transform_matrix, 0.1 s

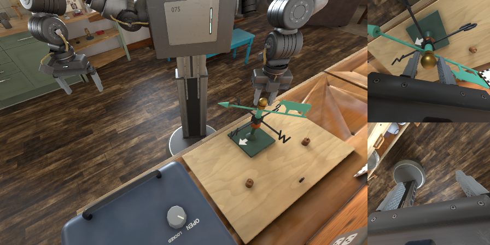R 379 -429 302, 0 0 -100, 0 -100 0, 110. L 459 225 233, 0 0 -100, 18 98 0, 39. Camera 936 -57 679, -67 -2 -74, 5 100 -7
right matrix: 1.000 0.000 0.000 0.379 0.000 -1.000 0.000 -0.429 0.000 0.000 -1.000 0.302; gripper: 0.110
left matrix: -0.983 0.184 -0.001 0.459 0.184 0.983 -0.001 0.225 0.001 -0.001 -1.000 0.233; gripper: 0.039

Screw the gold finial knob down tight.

left matrix: -0.937 -0.348 -0.001 0.459 -0.348 0.937 -0.001 0.223 0.001 -0.001 -1.000 0.233
